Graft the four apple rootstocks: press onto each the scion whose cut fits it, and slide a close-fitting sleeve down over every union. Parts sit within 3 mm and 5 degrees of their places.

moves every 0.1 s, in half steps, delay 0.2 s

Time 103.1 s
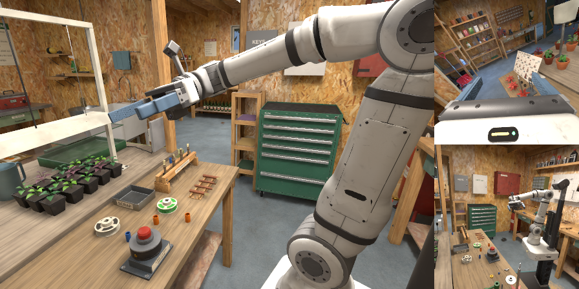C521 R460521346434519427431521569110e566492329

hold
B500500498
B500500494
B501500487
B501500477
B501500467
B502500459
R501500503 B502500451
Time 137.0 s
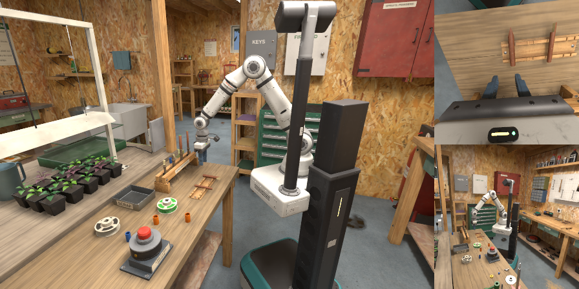C521 R481634531507600496463499407037e540510517

R516518476489498469500
R512512483493498477500
R507504492
hold
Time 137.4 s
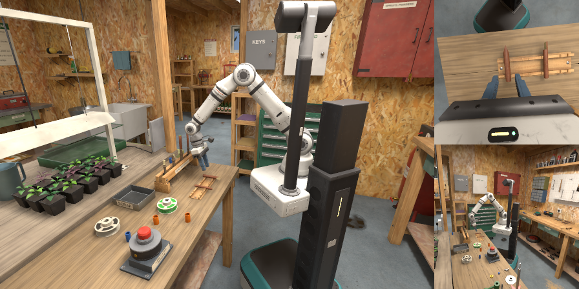C521 R485638526531594488464500407037e530517518

R500498500500500500500
hold
R500500500
hold
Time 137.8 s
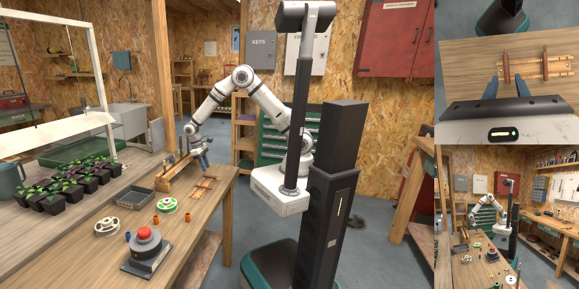C521 R485638526532594488464500407037e530518518

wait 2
R507518498500500500497
R512534496
R515546494
R517546493500500500496
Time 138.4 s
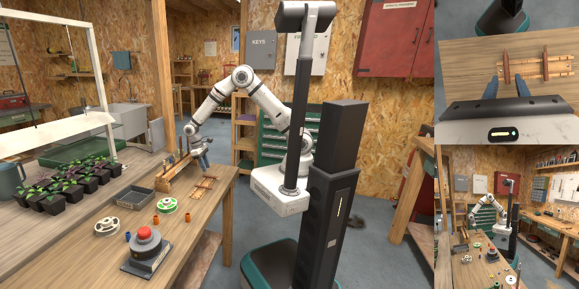C521 R486641525532594488464500407034e529519518

R515540494
R509530497
R507516498
hold
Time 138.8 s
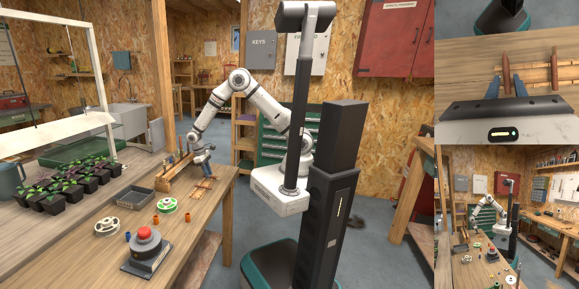C521 R489650524532594488464500407030e525522519

R500500500
R498500499500500500471
hold
hold
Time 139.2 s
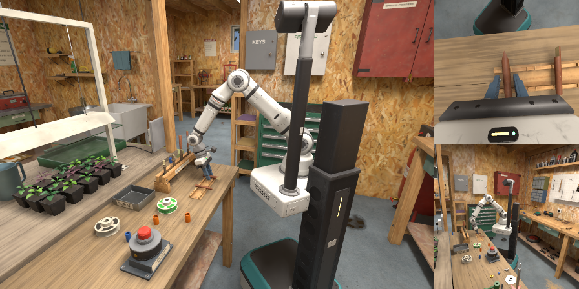C521 R489651524532594488464500407030e525523519

hold
hold
hold
hold
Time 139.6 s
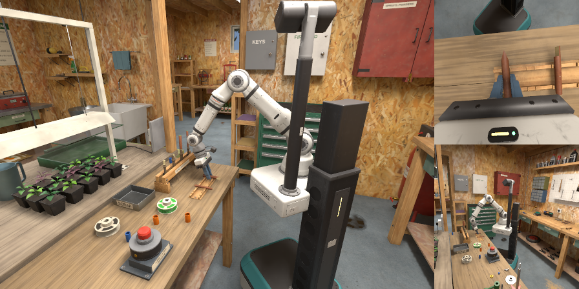C521 R489651524532594488464500407014e525523519

hold
R498476499501502504500
R494452500501502511500
R483438501502500524500
R471440499505500535500
R461448497505502542500
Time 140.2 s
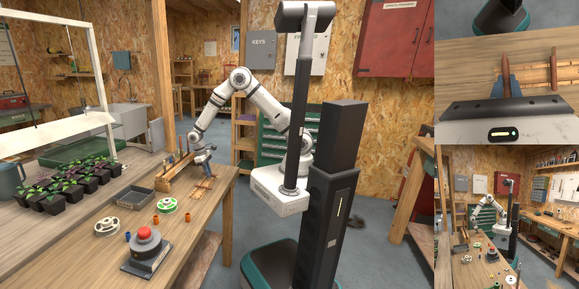C521 R488644524526596488463498407014e532516517

R459456497506502546500
R456460498508502547500
R456460498510502546500
R454460497511500544500
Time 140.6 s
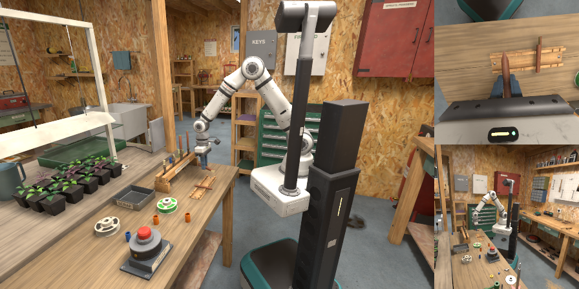C521 R480634524495600492464491407014e545506514

R454458499511500544500
R454454499513502544500
R456454500515502543500
R454454497517500544500
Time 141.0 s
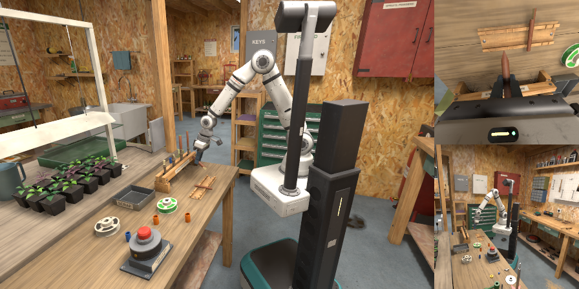C521 R470625523463593500467487407014e553501511

R453452497518502542500
R454448499520504542500
R456446500522504541500
R454446499523504539500
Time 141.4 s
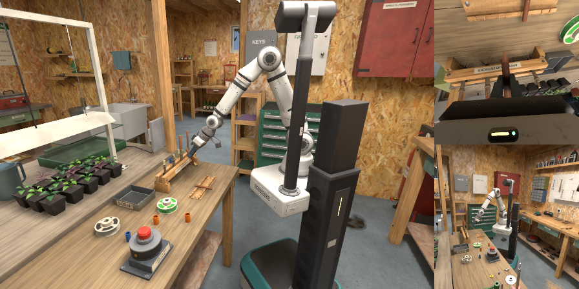C521 R460615523436576512469489406014e557499508

R453448501523506539500
R446450505523508537500
R438454509522508535500
R441470514515506526500
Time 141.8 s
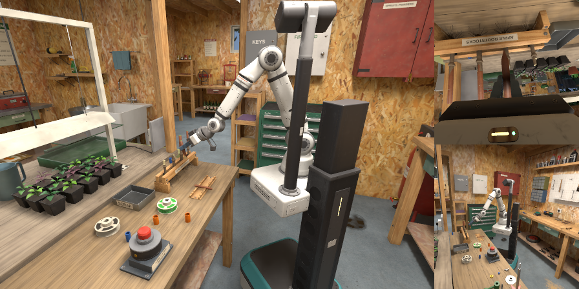C521 R451604524419552526467496406014e554500505

R451488515508504515500
R471496511504502508500
hold
hold
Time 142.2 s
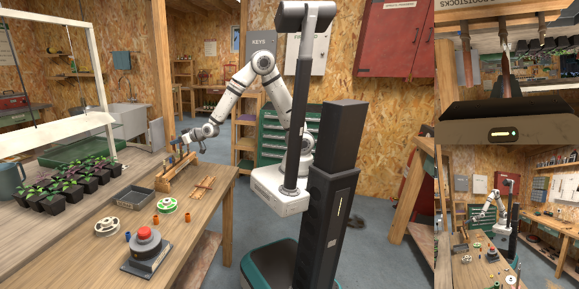C521 R439598526413535534463500407014e546504504

hold
hold
hold
hold
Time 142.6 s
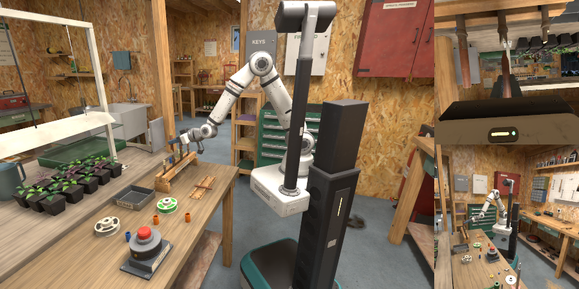C521 R439598527413535534463500407014e546505504

R502502501
R503506499
R503510499
R503512497
R503512499
R503512499
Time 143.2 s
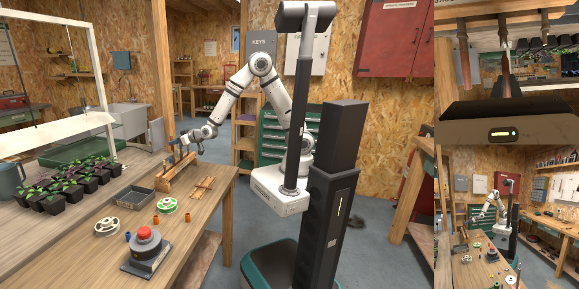C521 R439600526413535534463500407014e545505504

R500512500
R500512500499500502500
R500510500
R500510500
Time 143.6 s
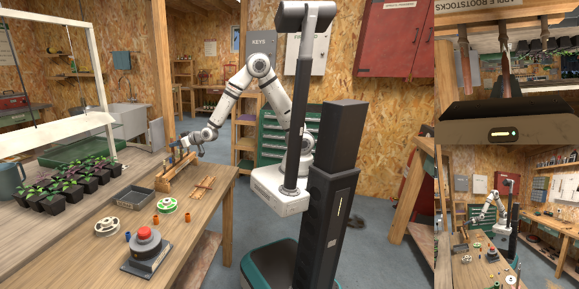C521 R439603526413534534463500407014e543506504

R500512500
R500512500
R500512500
R500510500499500497500
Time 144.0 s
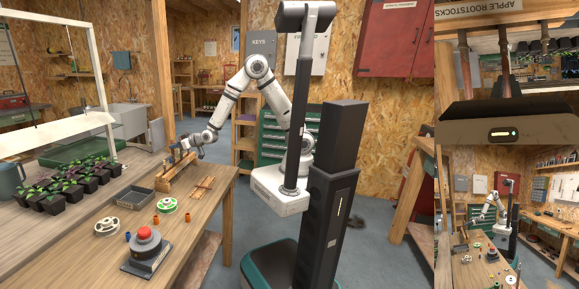C521 R439605526412534534463499407014e541508504

R500514500
R500518500
R500520500
R500520500
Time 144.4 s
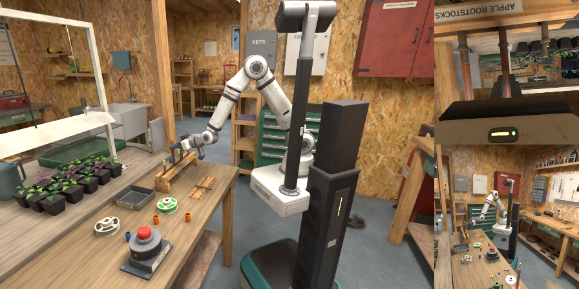C521 R439606526412534535463499407014e540508504

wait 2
R500512500
R500506500
R500502500
R503496499501500498500
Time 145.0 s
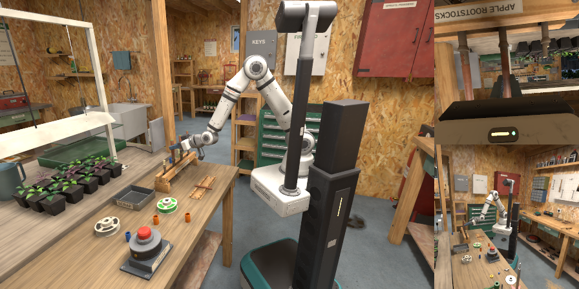C521 R439606526412534535463499407014e541508504

hold
hold
R502498501500500500522
R500500500
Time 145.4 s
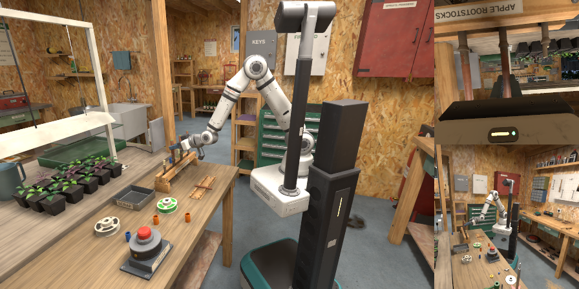C521 R439606526413534535463499407014e541508504

hold
R500502500
hold
hold
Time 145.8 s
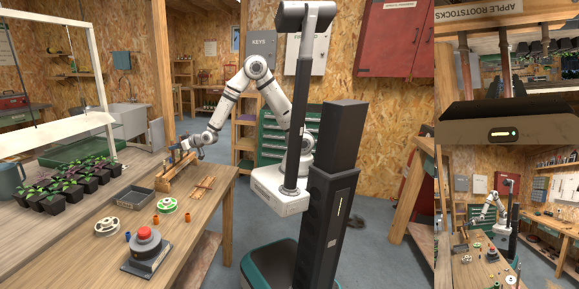C521 R439606526413534535463499407036e540508504

hold
hold
R522498491499498497500
R547498480497498495500
R556508470488494485500
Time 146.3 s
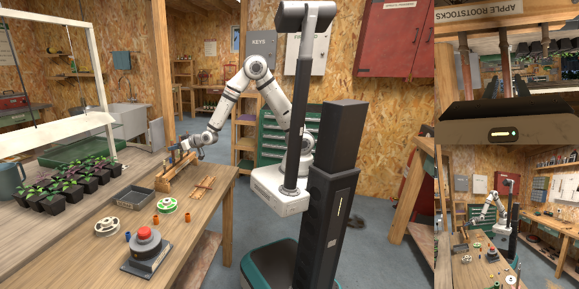C521 R441606526413535534463499407036e542507504

R551526468479492474500
R539536473473492466500
R530540474472492463500
R525538475473494461500
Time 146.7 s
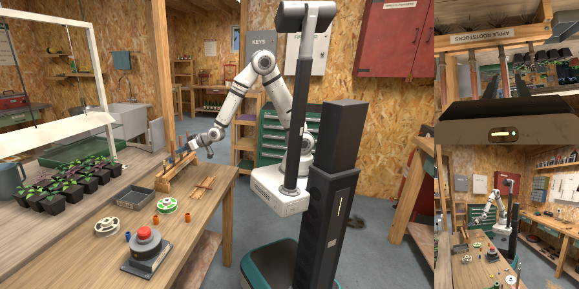C521 R451610519418553524467493406036e550502504

R525540477475494460500
R525538477478494459500
R525538475478496459500
R528536473480496458500
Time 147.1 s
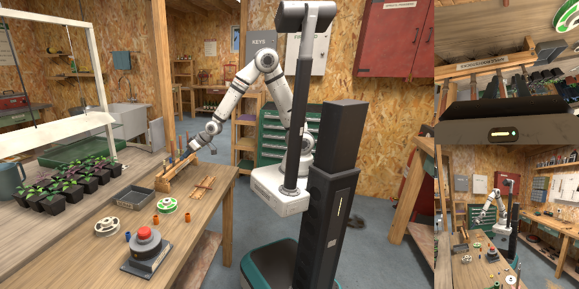C521 R457619514437577509469484406036e552501505

R529536476483496456500
R530536480486496455500
R528534478486496455500
R530532479488498454500
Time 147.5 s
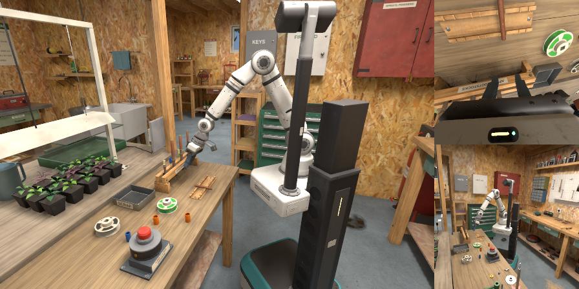C521 R463626509464593496466482408036e547504506

R530530480492498455500
R527528482494496456500
R527528482494496454500
R527526482496496454500
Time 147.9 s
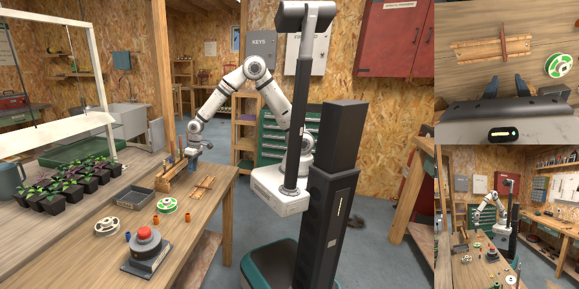C521 R469633505496599488463488408036e537510507

R527524484499496458500
R523518487501496466500
R515512492500498475500
R508506496
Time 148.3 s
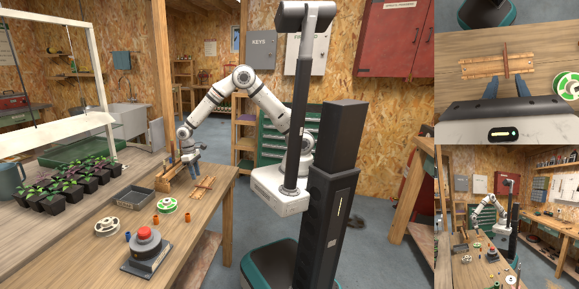C521 R474638501526596487463498407036e527519505

R503502499501500496500
hold
hold
hold
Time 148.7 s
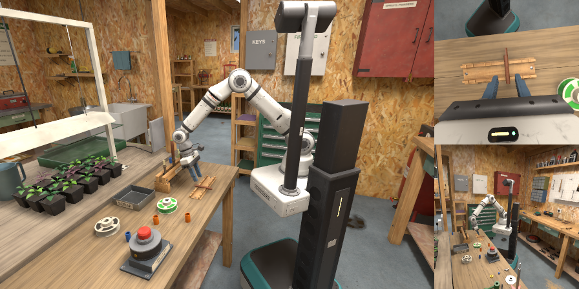C521 R475639501532594488463500407036e525521505

hold
hold
R505516497498500499497
R513534494
R517546493500500500497
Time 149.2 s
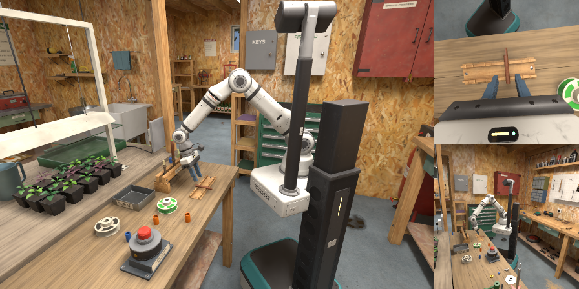C521 R475640500532594487463500407034e524522505

R517546493502498501496
R515540494
R509530497
R505516497
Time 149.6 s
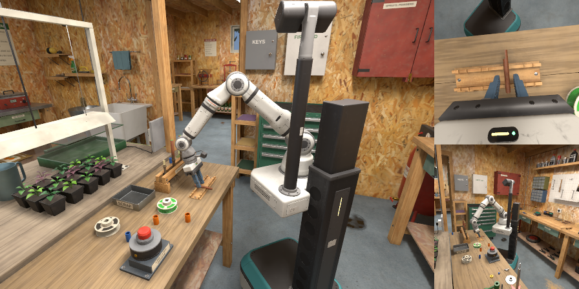C521 R479649499532594488464501407029e521525504

R503506499
hold
R500498500500500500471
hold
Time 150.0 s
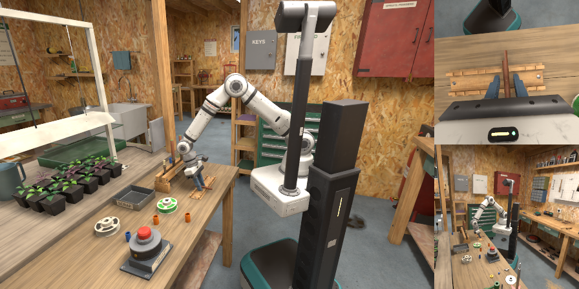C521 R480652499532594488464501407029e520526504

R500500500
hold
hold
hold
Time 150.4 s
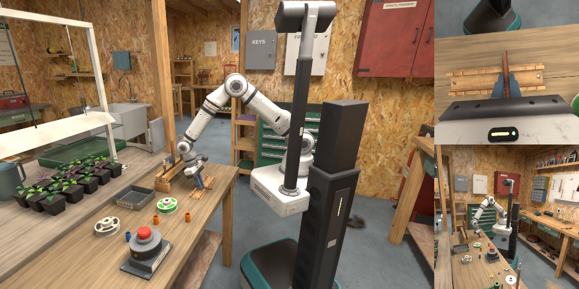C521 R479651499532594488464501407011e520526504

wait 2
R500478500499502504500
R496456501499502508500
R485440501497502522500
R473440499495502534500
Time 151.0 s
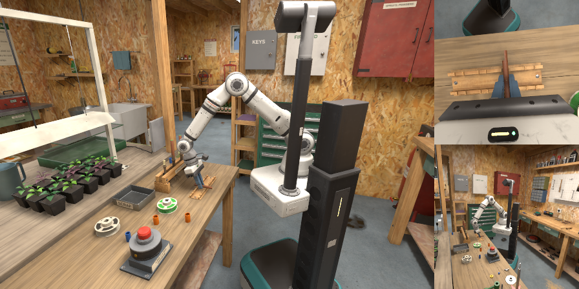C521 R479647499529595487463499407011e524523504

R466448499495502540500
R465458499499502542500
R462464500501502542500
R461464502501502542500
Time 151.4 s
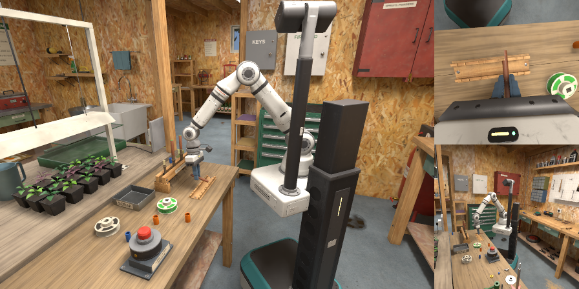C521 R473636499502599485464487408011e536512505

R459462503504504544500
R459460503506504544500
R461460502509502543500
R461458504511502542500
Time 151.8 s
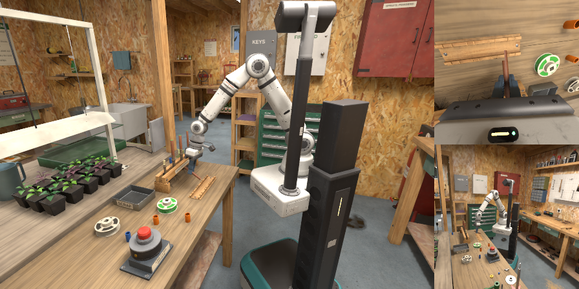C521 R464628499470595488468478408011e545505504

R459458503514504540500
R461456502516504541500
R461454504518504540500
R462454506521506537500
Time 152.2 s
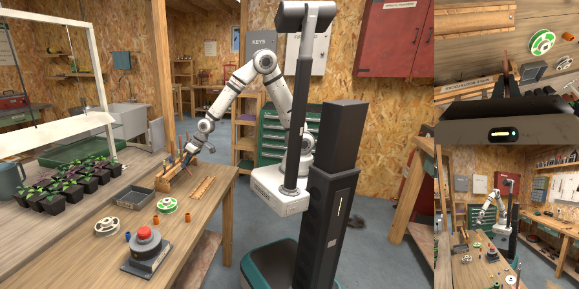C521 R456619500443582498472478406011e551502502

R461454508524506535500
R462452506524508535500
R465452505527508534500
R462454506527510532500
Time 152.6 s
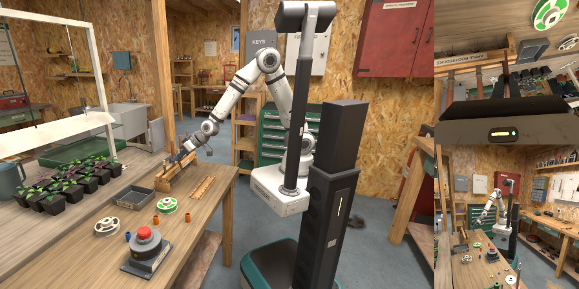C521 R448609502424563513473487405011e552501499

R454458512525512532500
R444462517522514528500
R445476520516512520500
R456488517508506513500
